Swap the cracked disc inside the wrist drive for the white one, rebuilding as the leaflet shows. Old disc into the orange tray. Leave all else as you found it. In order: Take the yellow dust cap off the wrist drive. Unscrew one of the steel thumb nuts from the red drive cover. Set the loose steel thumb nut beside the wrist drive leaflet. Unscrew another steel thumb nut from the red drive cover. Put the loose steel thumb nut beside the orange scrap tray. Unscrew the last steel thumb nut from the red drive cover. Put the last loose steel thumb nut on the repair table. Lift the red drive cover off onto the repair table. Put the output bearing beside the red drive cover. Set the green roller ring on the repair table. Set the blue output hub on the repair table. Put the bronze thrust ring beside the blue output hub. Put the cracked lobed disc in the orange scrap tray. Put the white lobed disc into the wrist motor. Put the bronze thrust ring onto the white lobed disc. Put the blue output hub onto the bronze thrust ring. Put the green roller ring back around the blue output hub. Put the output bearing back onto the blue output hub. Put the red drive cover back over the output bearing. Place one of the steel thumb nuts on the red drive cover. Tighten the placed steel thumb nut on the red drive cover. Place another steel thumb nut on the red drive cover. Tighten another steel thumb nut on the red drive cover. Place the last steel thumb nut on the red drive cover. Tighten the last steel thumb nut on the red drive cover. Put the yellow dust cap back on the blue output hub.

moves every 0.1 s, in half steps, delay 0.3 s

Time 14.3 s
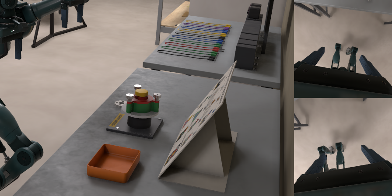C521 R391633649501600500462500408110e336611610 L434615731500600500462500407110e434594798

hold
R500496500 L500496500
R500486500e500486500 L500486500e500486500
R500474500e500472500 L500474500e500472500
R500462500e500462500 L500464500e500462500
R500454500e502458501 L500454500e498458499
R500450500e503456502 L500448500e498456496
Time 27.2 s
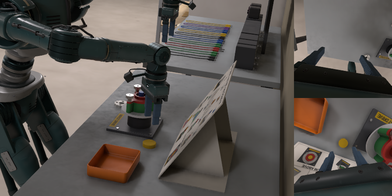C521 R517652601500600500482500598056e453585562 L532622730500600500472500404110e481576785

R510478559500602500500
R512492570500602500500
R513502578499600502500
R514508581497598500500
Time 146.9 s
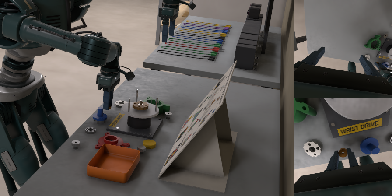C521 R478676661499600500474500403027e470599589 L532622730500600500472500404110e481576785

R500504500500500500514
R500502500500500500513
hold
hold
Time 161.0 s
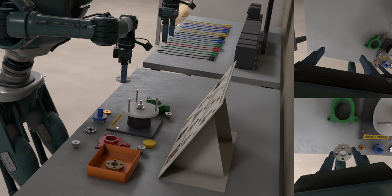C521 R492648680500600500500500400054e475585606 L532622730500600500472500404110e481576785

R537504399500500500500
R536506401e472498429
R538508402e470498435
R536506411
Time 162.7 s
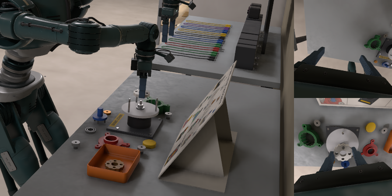C521 R509651637500600500500500400054e464587576 L532622730500600500472500404110e481576785

R500522500
R500520500
R500512500
hold
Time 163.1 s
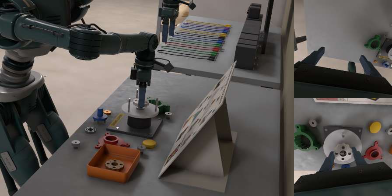C521 R509658637500600500499500400054e465591577 L532622730500600500472500404110e481576785

hold
R500502500502500501514
R500502500502500501512
hold
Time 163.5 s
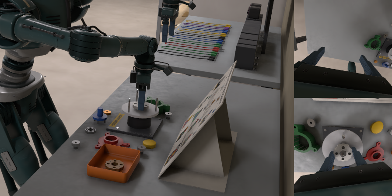C521 R509660637500600500499500400054e465591577 L532622730500600500472500404110e481576785

hold
R500490500
R500470500
R500450500
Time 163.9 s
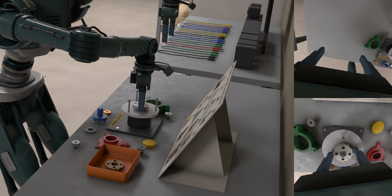C521 R509660637500600500499500400066e465591577 L532622730500600500472500404110e481576785

R500436500
R486438510498502499474
R466450527500508500500
R444470544500514500500
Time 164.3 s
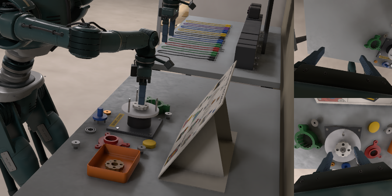C521 R509650637500600500499500400066e464587576 L532622730500600500472500404110e481576785

R428488557500518500500e507480515
R420500564500520500500e513486524
R416506566499522502500
R426524560499520502500
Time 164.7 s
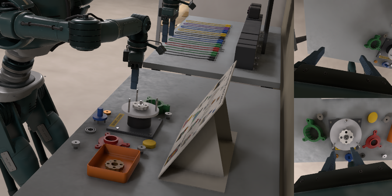C521 R497643646500600500490500401040e465582578 L532622730500600500472500404110e481576785

R438554549500516500500
R458578532500510500500
R481592516
R494586505
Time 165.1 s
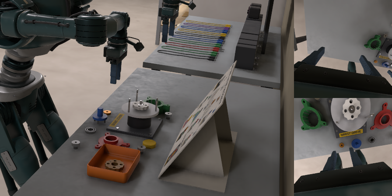C521 R481649659500600500476500403040e469583585 L532622730500600500472500404110e481576785

R499568502
R501542498
hold
hold
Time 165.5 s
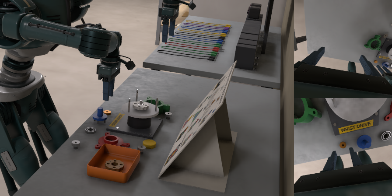C521 R478667661500600500474500403040e470593588 L532622730500600500472500404110e481576785

hold
R500500500
R500502500
R500514500
R502528501
R502534501
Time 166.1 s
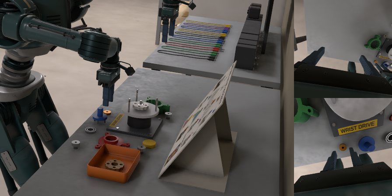C521 R478669661500600500474500403040e470595588 L532622730500600500472500404110e481576785

R500534500
R499530502
R500522500
R500512500
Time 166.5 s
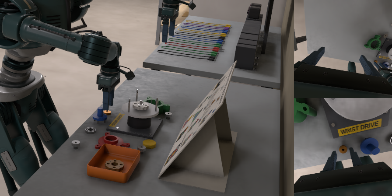C521 R479675661500600500474500403040e470599589 L532622730500600500472500404110e481576785

hold
hold
R500500500500500500479
hold
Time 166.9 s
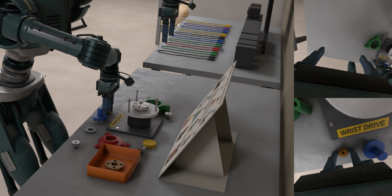C521 R479679661500600500474500403040e470600590 L532622730500600500472500404110e481576785

hold
hold
hold
hold
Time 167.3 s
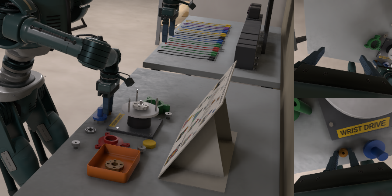C521 R479679661500600500474500403027e470600590 L532622730500600500472500404110e481576785

hold
R500500500500500500490
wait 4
R500478500
R500454500
R500430500
R500410500
R502396497
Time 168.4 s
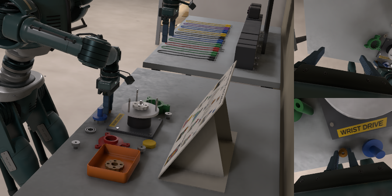C521 R479674661500600500474500403027e470598589 L532622730500600500472500404110e481576785

R507396493
R529414476
R553436459
R572468443502500501500
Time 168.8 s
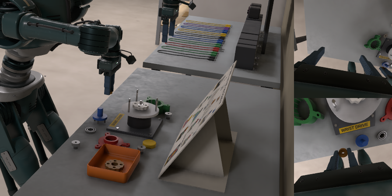C521 R479653660500600500474500403027e470586586 L532622730500600500472500404110e481576785

R581494437
R582506436e486502475
R578508438e490502483
R562506451e496506492
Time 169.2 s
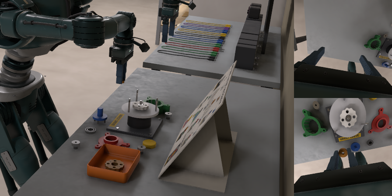C521 R496645647499600501474500403027e466583579 L532622730500600500472500404110e481576785

R544506465e498504496
R524502483
hold
R500500500
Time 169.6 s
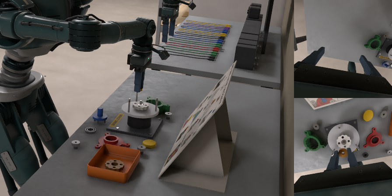C521 R508646637500600500474500403027e464583576 L532622730500600500472500404110e481576785

hold
R500504500
R500516500
R500530500
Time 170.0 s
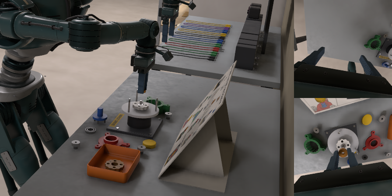C521 R509646637500600500474500403027e464583576 L532622730500600500472500404110e481576785

R499534502
R500532500
R500526500
R500522500
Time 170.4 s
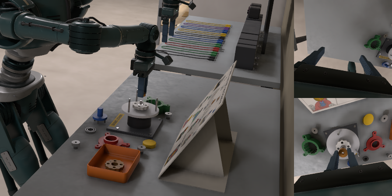C521 R509651637500600500474500403027e465586577 L532622730500600500472500404110e481576785

R500520500
R500518500
R500510500
hold
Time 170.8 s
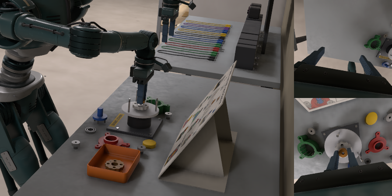C521 R509656637500600500474500403027e465589577 L532622730500600500472500404110e481576785

R500502500
hold
R500502500500500500514
hold
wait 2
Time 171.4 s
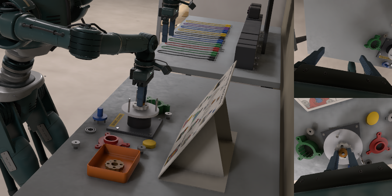C521 R509658637500600500474500403027e465589577 L532622730500600500472500404110e481576785

R500498500
R500482500
R500462500
R496444499
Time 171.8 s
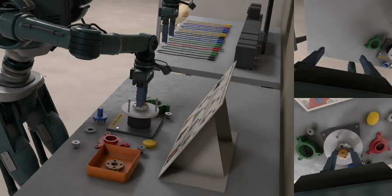C521 R509657637500600500474500403041e465589577 L532622730500600500472500404110e481576785

R489438502500500500491
R461452507
R431474507
R411488508
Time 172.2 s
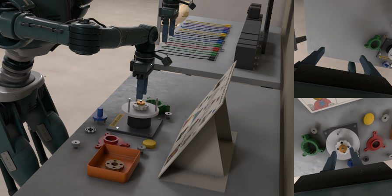C521 R508647637500600500474500403037e464584576 L532622730500600500472500404110e481576785

R401498511e480492473
R400514513e483498478
R406530512e489508485
R431554507e498524496
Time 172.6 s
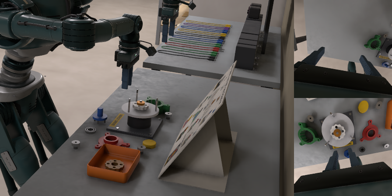C521 R490643639501600500474500403032e460581570 L532622730500600500472500404110e481576785

R457574506
R479570502
R493552500
R500526500
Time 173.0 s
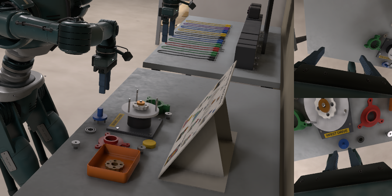C521 R474654641500600500474500403032e459586568 L532621730500600500472500404110e481576785

R500508500
hold
hold
R502514501
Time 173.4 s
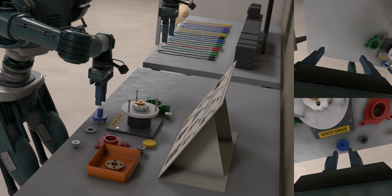C521 R473661641500600500474500403032e459590569 L532622730500600500472500404110e481576785

R502528501
R500534500
R500534500
R500530500
R500524500
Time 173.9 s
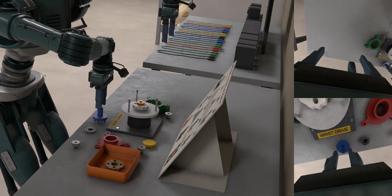C521 R473666641500600500474500403032e459593569 L532622730500600500472500404110e481576785

R500514500
hold
hold
R500500500500502500479
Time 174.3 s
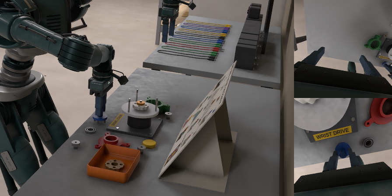C521 R473671641500600500474500403032e459596570 L532622730500600500472500404110e481576785

hold
hold
hold
hold
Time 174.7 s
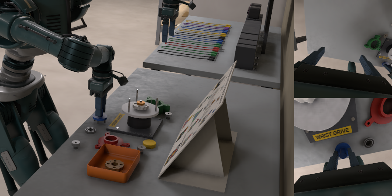C521 R473671641500600500474500404021e459596570 L532622730500600500472500404110e481576785

hold
R500480500
R500458500
R500432500
R500412500
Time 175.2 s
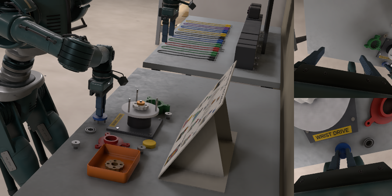C521 R473670641500600500473500404019e459595570 L532622730500600500472500404110e481576785

R503400500
R507400500e494438498
R531410498
R559430493
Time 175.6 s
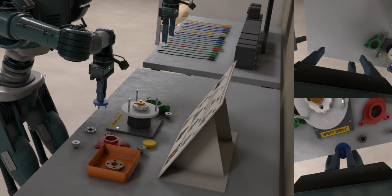C521 R474652641500600500473500404019e458586568 L532622730500600500472500404110e481576785

R581462489
R596490489500498500500
R599504489
R596508489
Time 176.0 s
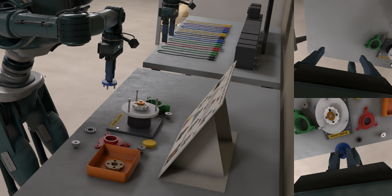C521 R485636640500600500473500404019e458578569 L532622730500600500472500404110e481576785

R576508490
R553508494
R527506497
R508502499
